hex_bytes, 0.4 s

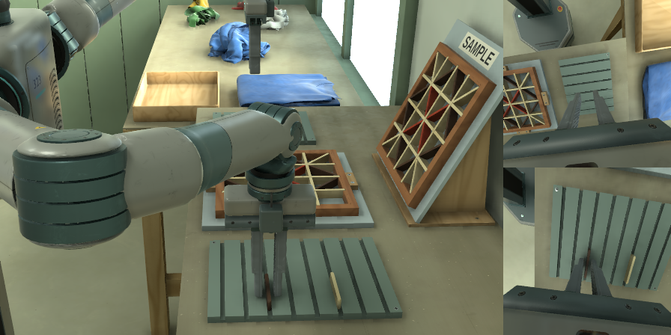R 28 587 803, 0 100 0, 100 0 4, 18. L 9 446 1500, 0 100 0, -4 0 100, 30. Camera 602, 0 43 90, 100 0 0

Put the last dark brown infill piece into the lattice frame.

7FF800801800800800FFF800800800800800800C3C
